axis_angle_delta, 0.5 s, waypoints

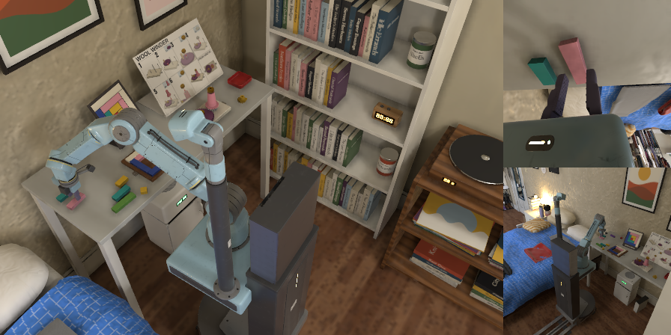R 624 194 46, 0 0 -100, -100 -7 0, 29. Base. Camera -537 758 1393, 37 -57 -73, -84 -54 -1

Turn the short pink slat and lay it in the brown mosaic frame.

position: 0.2 -0.1 -2.6; rotation: -0.98 0.21 -0.01 0.7; gripper: 3.2
base: 0.0 0.0 0.0
